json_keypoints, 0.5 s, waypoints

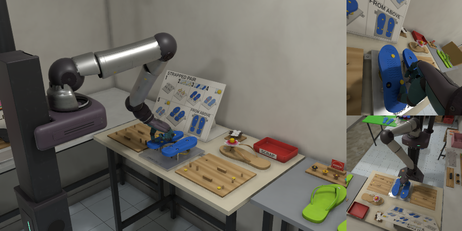R 494 35 53, 0 -1 -100, 77 -64 1, 14, tips 17 26 106, 18 68 107, 6 44 74, -10 40 66, -22 39 59. Base. Camera -463 -1082 800, 63 68 -38, 73 -69 -3
{"arm": {"points": [493.1, 35.5, 173.0, 480.4, 45.5, 52.9, 506.8, 23.8, 53.2], "thumb": [16.8, 26.4, 106.4], "index": [17.5, 67.6, 107.4], "middle": [6.0, 43.6, 74.0], "ring": [-9.9, 40.3, 65.9], "little": [-21.6, 39.4, 59.3]}, "base": [0.0, 0.0, 0.000]}

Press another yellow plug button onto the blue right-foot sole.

{"arm": {"points": [463.6, -118.1, 175.0, 455.2, -103.3, 55.0, 472.6, -133.2, 55.0], "thumb": [16.8, 26.3, 106.4], "index": [17.4, 68.1, 107.6], "middle": [6.2, 43.7, 73.5], "ring": [-9.9, 40.5, 65.9], "little": [-21.4, 39.4, 58.9]}, "base": [0.0, 0.1, 0.000]}
